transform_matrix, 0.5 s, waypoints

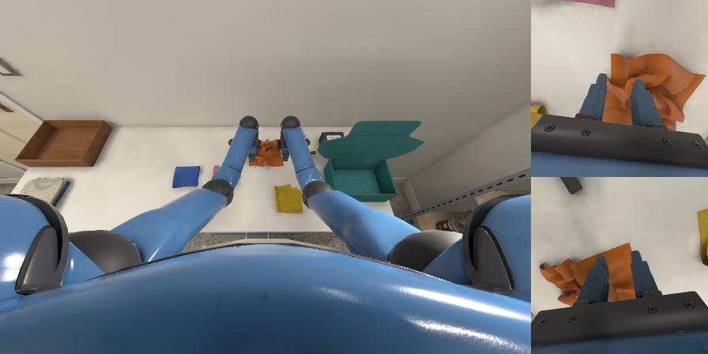R 610 -100 72, 0 1 -100, -100 0 0, 32. L 608 66 73, 0 0 -100, 100 0 0, 35. Base. Head 0 63. Camera 94 0 841, 45 0 -89, 0 -100 0
right matrix: 0.003 -1.000 0.003 0.610 -1.000 -0.003 0.005 -0.100 -0.005 -0.003 -1.000 0.072; gripper: 0.032
left matrix: 0.002 1.000 0.000 0.608 1.000 -0.002 0.000 0.066 0.000 0.000 -1.000 0.073; gripper: 0.035
base: 0.000 0.000 0.000
head: 0.000 1.098

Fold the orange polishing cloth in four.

right matrix: -0.004 -1.000 0.016 0.597 -1.000 0.004 0.005 -0.084 -0.005 -0.016 -1.000 0.024; gripper: 0.035
left matrix: 0.002 1.000 0.016 0.597 1.000 -0.002 0.001 0.074 0.001 0.016 -1.000 0.025
